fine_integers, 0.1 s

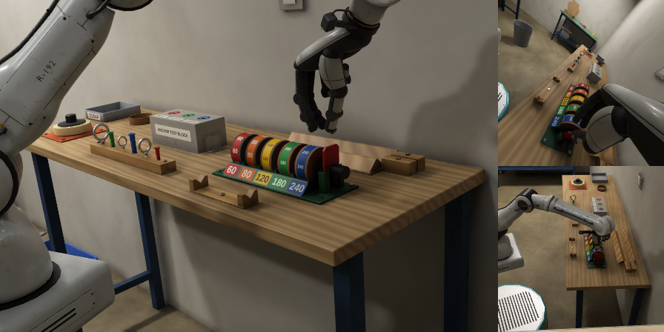R 575 -329 151, 4 2 -100, 42 91 3, 14, tips 21 49 176, 34 84 178, 9 84 178, -14 59 81, -31 58 74. Base. Camera -441 -742 417, 83 48 -30, 47 -88 -9
57489,-32898,15107,6623,30397,432,1355,2120,4895,17630,3415,8375,17783,891,8385,17778,-1426,5934,8128,-3139,5837,7375,0,0,0

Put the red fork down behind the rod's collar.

54773,-32111,18805,8726,29854,406,4464,2120,3095,17630,3415,10075,17783,891,10185,17778,-1426,5734,9128,-3039,5637,8075,7,13,1
